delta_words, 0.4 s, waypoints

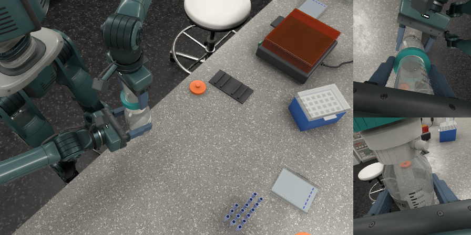R -89 747 431, 80 24 55, 57 -1 -82, 68. L -95 630 428, -1 100 0, -65 -1 76, 66. Base. Camera 1743, 2 87 50, 100 -2 0

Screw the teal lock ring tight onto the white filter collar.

R left 1 up 2 away 1 tipaway 1 close 10 L down 1 cw 51 tipright 1 close 8 B500500500
